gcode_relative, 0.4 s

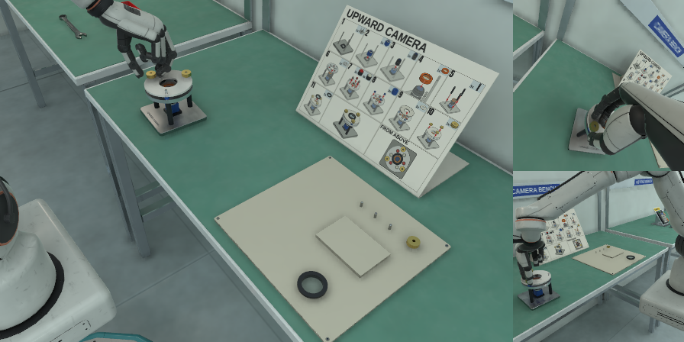R 567 400 126, -1 -1 -100, 91 -42 0, 29, tips 21 41 177, 34 91 178, 9 91 178, -14 57 92, -30 54 82. Camera 101 -565 720, 48 56 -68, 76 -65 0

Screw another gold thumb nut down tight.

G91 G1 X-0.1 Y-0.1 Z-3.6 A0.1 B-0.2 C14.6 S29.5
M100 (index) -1.0 0.7 -0.7
M100 (little) 0.4 0.4 1.5
